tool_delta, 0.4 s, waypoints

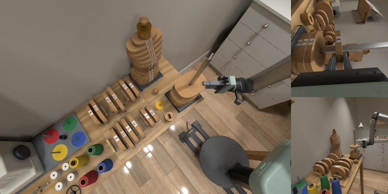R 278 602 277, -100 0 3, 0 -100 0, 20. Base. Camera 756, -2 94 34, 100 2 0

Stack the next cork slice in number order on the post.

R500453500500500500514
